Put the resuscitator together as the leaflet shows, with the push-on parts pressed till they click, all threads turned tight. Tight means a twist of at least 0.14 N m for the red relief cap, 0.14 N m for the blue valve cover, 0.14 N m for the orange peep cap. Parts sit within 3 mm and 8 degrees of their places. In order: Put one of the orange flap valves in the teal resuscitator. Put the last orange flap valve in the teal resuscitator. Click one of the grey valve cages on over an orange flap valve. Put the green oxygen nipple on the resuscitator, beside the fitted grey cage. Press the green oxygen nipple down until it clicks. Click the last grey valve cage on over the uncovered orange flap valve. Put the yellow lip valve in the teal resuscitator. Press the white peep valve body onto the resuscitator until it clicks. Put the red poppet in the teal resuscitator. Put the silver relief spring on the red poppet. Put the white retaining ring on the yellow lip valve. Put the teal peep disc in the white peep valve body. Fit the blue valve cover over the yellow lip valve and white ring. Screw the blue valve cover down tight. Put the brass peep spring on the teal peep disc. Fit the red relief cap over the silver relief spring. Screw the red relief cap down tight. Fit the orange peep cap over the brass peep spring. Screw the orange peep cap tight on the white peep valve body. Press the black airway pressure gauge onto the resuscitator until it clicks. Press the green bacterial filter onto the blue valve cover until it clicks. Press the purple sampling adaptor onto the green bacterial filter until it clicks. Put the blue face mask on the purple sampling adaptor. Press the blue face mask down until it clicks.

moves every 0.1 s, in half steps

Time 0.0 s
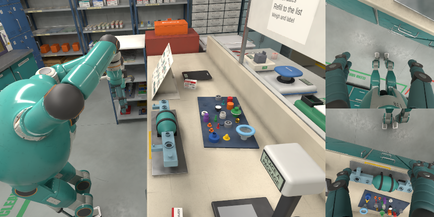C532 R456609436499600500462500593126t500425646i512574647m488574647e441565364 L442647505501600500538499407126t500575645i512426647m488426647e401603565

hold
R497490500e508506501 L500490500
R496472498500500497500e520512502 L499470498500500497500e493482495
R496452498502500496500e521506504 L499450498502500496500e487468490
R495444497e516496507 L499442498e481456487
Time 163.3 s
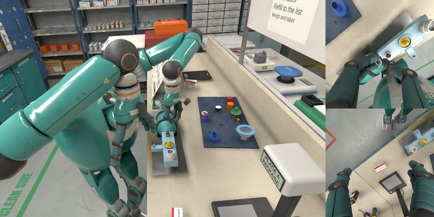C532 R484594355499600500550500587126t500425646i512574647m488574647e426569321 L510633434500600500437501422005t500512645i512491647m488490646e539563501

L468506477
L483506488
L492506494
L497504497
hold
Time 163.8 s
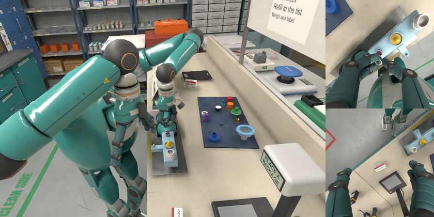C532 R484594355499600500550500587126t500425646i512574647m488574647e426569321 L505635430500600500437500422005t500512645i512491647m488490646e538563495

hold
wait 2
L498508501499500493500
L497514500500500487500
L497516500
L500518500
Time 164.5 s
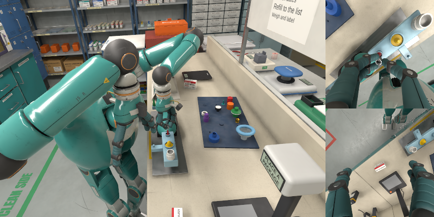C532 R484594355499600500550500587126t500425646i512574647m488574647e426569321 L505637430506600500437504422005t500512645i512491647m488490646e538562493

L501520502
L500518500
L500516500
L499516498
L500516500
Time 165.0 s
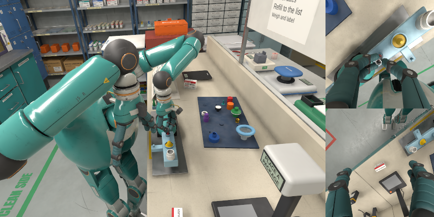C532 R484594355499600500550500587126t500425646i512574647m488574647e426569321 L505642430505600500437504422005t500512645i512491647m488490646e539565492

L500516500
L500514500
L500512500
hold
L500502500
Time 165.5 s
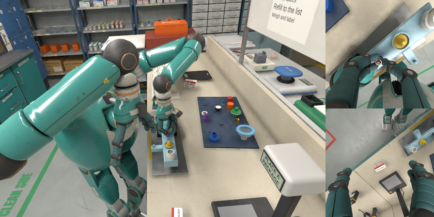C532 R484594355499600500550500587126t500425646i512574647m488574647e426569321 L505645430505600500437504422005t500512645i512491647m488490646e540567491

hold
hold
Lt500498499i500503499m500501500
L500500500500498500500t500499500i500501500m500501500
Lt500502500i500498500m500499500
Lt500503500i500497500m500497500
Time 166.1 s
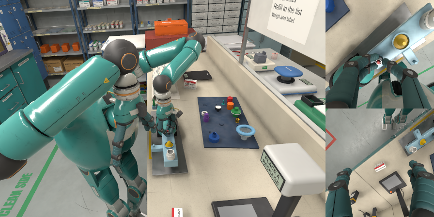C532 R484594355499600500550500587126t500425646i512574647m488574647e426569321 L505645430505600500438504422007t500513645i512489647m488489646e540567491

Lt500504500i500496500m500496500
Li500496500m500496500
Li500496500m500497500
Lt500501500m500498500
L500498500t500501500m500498500
L500486500
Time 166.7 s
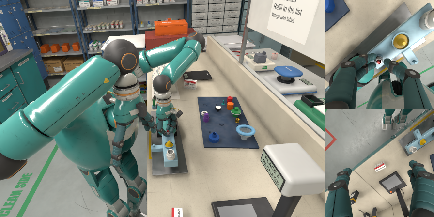C532 R484594355499600500550500587126t500425646i512574647m488574647e426569321 L505645430505600500438504422016t500517645i512484647m488484646e540567491

L504472505500500503500
L519462523499500506500e495480551
L538460546499500506500t500504500i500496500m500496500
L554474567499500506500t500512500i500488500m500489500
L565492579501500504500t500511500
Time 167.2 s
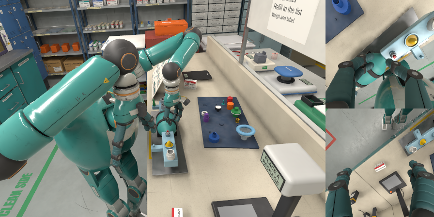C532 R484594355499600500550500587126t500425646i512574647m488574647e426569321 L514637441501600499438500422030t500525645i512477647m488477646e538564507

L568504584
L568510584501500502500
L568514584e464514602
L568516584e459512593
L566516580e458510581
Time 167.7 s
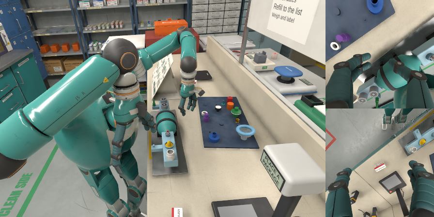C532 R484594355499600500550500587126t500425646i512574647m488574647e426568322 L532640464500600500438500422040t500529645i512472647m488472646e530569536

L567522582
L569520581
L567524582
L566526580
L563528577500498500500
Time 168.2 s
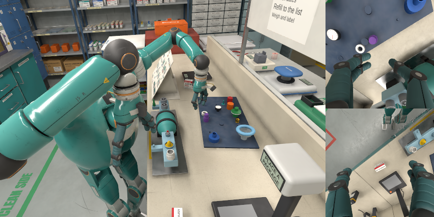C532 R484594355499600500550500587126t500425646i512574647m488574647e426569321 L549646486500600500438500422040t500529645i512472647m488472646e519573551

L556528568
L547528557
L532524539
L520518525
L510514512
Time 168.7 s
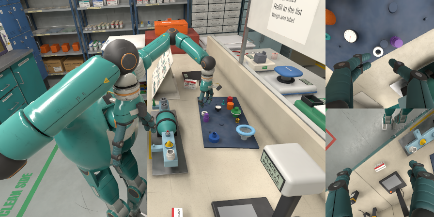C532 R484594355499600500550500587126t500425646i512574647m488574647e426569321 L558652498500600500438500421040t500529645i512472647m488472646e515574555

L505510506
hold
L502502499
hold
hold
L500500500
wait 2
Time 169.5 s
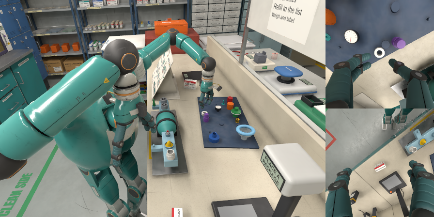C532 R484594355499600500550500587126t500425646i512574647m488574647e426569321 L559654499500600500438500421040t500529645i512472647m488472646e516575555

L500516500
L500532500
L500548500
L500552500t500496500i500505499m500504500
L500550500t500495500i500506499m500505500
